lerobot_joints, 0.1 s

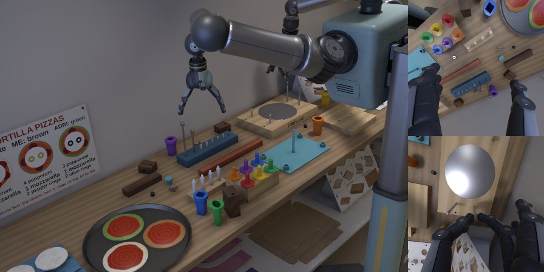R joints 108 45 -124 80 -65 21 114, 606 -341 203, 2 14 -99, 98 21 5, 3, tips 0 -12 144, 23 79 145, 0 9 146, -23 77 145. L joints 133 58 -129 113 -80 19 10, 475 349 311, 1 -1 -100, 65 76 0, 126, tips 0 76 145, 23 -74 147, 0 -74 147, -23 -74 147. Torso joints 871. Base. Camera -553 1312 949, 64 -60 -47, -71 -70 -8
{"right_j1.pos": 107.5, "right_j2.pos": 45.2, "right_j3.pos": -123.7, "right_j4.pos": 80.1, "right_j5.pos": -65.1, "right_j6.pos": 21.4, "right_j7.pos": 113.5, "right_grip.pos": 3, "right_thumb_x.pos": 0.0, "right_thumb_y.pos": -11.8, "right_thumb_z.pos": 144.5, "right_index_x.pos": 23.0, "right_index_y.pos": 79.2, "right_index_z.pos": 144.9, "right_middle_x.pos": 0.0, "right_middle_y.pos": 9.1, "right_middle_z.pos": 146.1, "right_ring_x.pos": -23.0, "right_ring_y.pos": 77.2, "right_ring_z.pos": 145.0, "left_j1.pos": 133.1, "left_j2.pos": 57.5, "left_j3.pos": -129.0, "left_j4.pos": 113.2, "left_j5.pos": -79.9, "left_j6.pos": 19.2, "left_j7.pos": 9.5, "left_grip.pos": 100, "left_thumb_x.pos": 0.0, "left_thumb_y.pos": 75.7, "left_thumb_z.pos": 144.9, "left_index_x.pos": 23.0, "left_index_y.pos": -74.0, "left_index_z.pos": 146.6, "left_middle_x.pos": 0.0, "left_middle_y.pos": -74.0, "left_middle_z.pos": 146.6, "left_ring_x.pos": -23.0, "left_ring_y.pos": -74.0, "left_ring_z.pos": 146.6, "t1.pos": 870.8, "forward.pos": 0.0, "left.pos": 0.0, "turn_left.pos": 0.0}

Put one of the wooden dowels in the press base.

{"right_j1.pos": 105.4, "right_j2.pos": 47.3, "right_j3.pos": -125.1, "right_j4.pos": 75.6, "right_j5.pos": -64.0, "right_j6.pos": 22.1, "right_j7.pos": 107.7, "right_grip.pos": 0, "right_thumb_x.pos": 0.0, "right_thumb_y.pos": -6.2, "right_thumb_z.pos": 142.5, "right_index_x.pos": 23.0, "right_index_y.pos": 78.9, "right_index_z.pos": 145.1, "right_middle_x.pos": 0.0, "right_middle_y.pos": 0.4, "right_middle_z.pos": 142.4, "right_ring_x.pos": -23.0, "right_ring_y.pos": 77.3, "right_ring_z.pos": 144.9, "left_j1.pos": 133.1, "left_j2.pos": 57.5, "left_j3.pos": -129.0, "left_j4.pos": 113.1, "left_j5.pos": -80.0, "left_j6.pos": 19.3, "left_j7.pos": 9.5, "left_grip.pos": 100, "left_thumb_x.pos": 0.0, "left_thumb_y.pos": 75.7, "left_thumb_z.pos": 144.9, "left_index_x.pos": 23.0, "left_index_y.pos": -74.0, "left_index_z.pos": 146.6, "left_middle_x.pos": 0.0, "left_middle_y.pos": -74.0, "left_middle_z.pos": 146.6, "left_ring_x.pos": -23.0, "left_ring_y.pos": -74.0, "left_ring_z.pos": 146.6, "t1.pos": 870.7, "forward.pos": 0.0, "left.pos": 0.0, "turn_left.pos": 0.0}
